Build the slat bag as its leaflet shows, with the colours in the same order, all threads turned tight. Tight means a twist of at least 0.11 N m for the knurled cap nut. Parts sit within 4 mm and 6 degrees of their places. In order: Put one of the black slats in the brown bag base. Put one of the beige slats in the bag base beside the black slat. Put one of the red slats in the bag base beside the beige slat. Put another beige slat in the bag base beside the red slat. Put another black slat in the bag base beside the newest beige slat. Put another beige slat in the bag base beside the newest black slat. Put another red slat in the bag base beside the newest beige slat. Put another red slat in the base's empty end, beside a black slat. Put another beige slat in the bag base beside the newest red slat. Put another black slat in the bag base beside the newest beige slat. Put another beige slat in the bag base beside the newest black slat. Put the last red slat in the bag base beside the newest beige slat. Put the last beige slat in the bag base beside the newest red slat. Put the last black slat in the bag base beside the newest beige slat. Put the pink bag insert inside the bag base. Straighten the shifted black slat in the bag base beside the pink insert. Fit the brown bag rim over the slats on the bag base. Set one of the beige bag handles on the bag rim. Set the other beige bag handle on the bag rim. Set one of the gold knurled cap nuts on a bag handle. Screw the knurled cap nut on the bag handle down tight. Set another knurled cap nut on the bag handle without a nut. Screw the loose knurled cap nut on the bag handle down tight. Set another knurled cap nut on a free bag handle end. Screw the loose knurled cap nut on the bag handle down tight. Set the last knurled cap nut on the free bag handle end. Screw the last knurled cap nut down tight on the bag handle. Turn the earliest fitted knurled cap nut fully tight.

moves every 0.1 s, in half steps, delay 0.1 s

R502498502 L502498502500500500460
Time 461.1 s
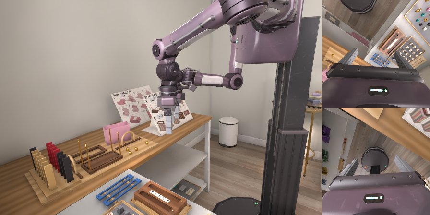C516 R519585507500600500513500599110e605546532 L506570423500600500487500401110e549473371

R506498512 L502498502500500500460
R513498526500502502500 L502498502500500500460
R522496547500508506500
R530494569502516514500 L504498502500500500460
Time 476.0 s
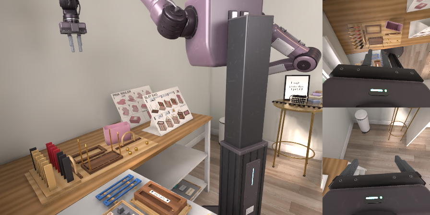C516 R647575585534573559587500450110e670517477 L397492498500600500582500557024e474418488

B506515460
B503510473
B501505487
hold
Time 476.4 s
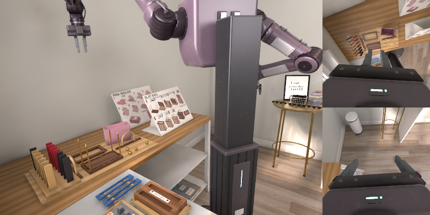C516 R654575576540573555581500441110e664517464 L395493517500600500588500547024e471418500

hold
hold
hold
hold
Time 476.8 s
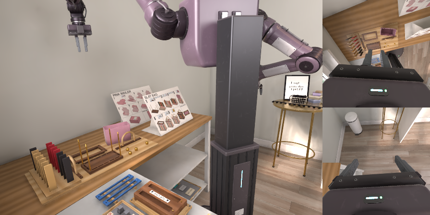C516 R654576576540573555581500441110e663517464 L396492516500600500588500547024e471418501

hold
hold
hold
hold
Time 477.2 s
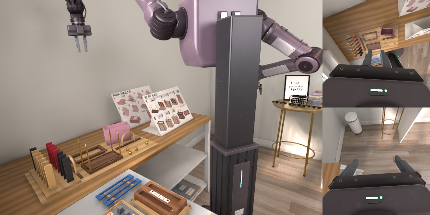C516 R654575576540573555581500441110e663517464 L396492517500600500588500547024e471418501

hold
R501502498 L501502498
R501510498e501512503 L501510498e498512499
R501520498e499524502 L501520498e498522499
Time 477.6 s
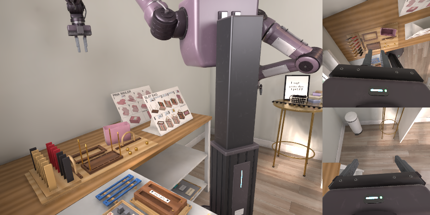C516 R654576576540573555581500441110e663517464 L396493517500600500588500547024e471418501

R503528499e499532502 L503526497e498530499
R503534499e501538503 L503534497e500536500
R501544498e500544504 L503544497e499544502
R501550498e500546504 L503550499e498548506
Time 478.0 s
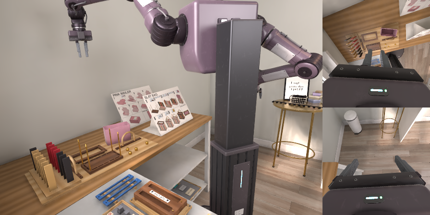C516 R654583576540573555581500441110e663523464 L396500517500600500588500547024e471424501

R501548498e500544504 L501548498e498546504
R503544499e500544504 L501544498e499544502
R503542499e501544503 L502540496e499544502
R501540498e499544502 L502540496e497544501
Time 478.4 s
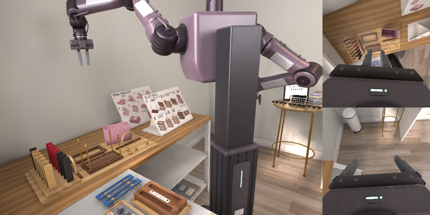C516 R654594576540573555581500441110e664532464 L396511517500600500588500547024e471434502

R501540498e499544502 L503540497e498542499
R501540498e499544502 L503538497e499542497
R501540498e501544503 L501538498e498542499
R501542498e501542503 L501540498e497544501
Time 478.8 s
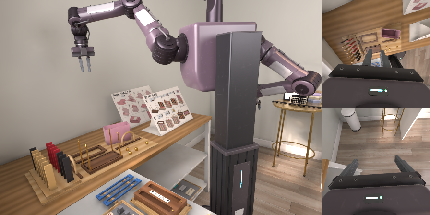C516 R654602576540573555581500441110e663542464 L396519516500600500588500547024e471444502

R501540498e499542502 L501540498e498542499
R501540498e499542502 L501540498e500542500
R503538499e499542502 L503538497e500542500
R503540499e499542502 L503538497e500542500
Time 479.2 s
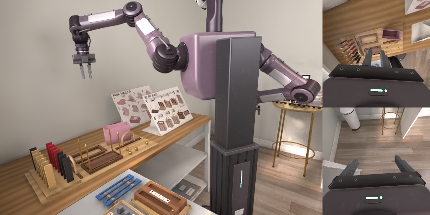C516 R654612576540573555581500441110e664551464 L396529517500600500588500547024e471453502

R501542498e499542502 L501540498e498542499
R501542498e501542503 L501540498e497542501
R501538498e501542503 L501540498e499542502
R501536498e499542502 L503538499e500540500
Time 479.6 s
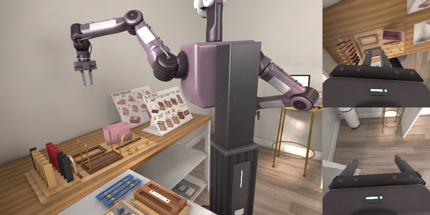C516 R654620576540573555581500441110e664560464 L396537517500600500588500547024e471462502

R501538498e499542502 L503538497e498540499
R501540498e499542502 L502536496e498540499
R501540498e501542503 L501538498e498540499
R501540498e501542503 L501540498e498542499
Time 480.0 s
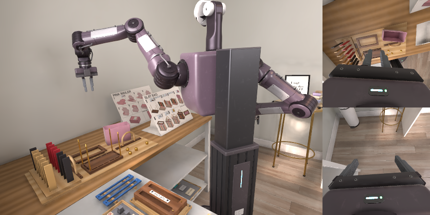C516 R654630576540573555581500441110e663569464 L396547516500600500588500547024e471471502

R501538498e500542500 L501538498e498542499
R503530499e500540500 L501530498e498538495
R503522499e500534500 L503520497e499530493
R501512498e500520500 L503510497e499518497
